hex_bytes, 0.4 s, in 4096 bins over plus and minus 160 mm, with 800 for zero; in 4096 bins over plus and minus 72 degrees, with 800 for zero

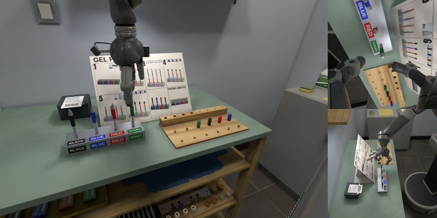R -106 210 520, 0 100 5, -6 -5 100, 56, tips 0 -50 175, 30 125 157, 0 29 161, -30 125 157. Camera 389, 1 46 89, 100 -3 0

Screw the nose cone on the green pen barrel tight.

80080382E7FA82D47CD0F8008BA7568008008008007B77FB800800800
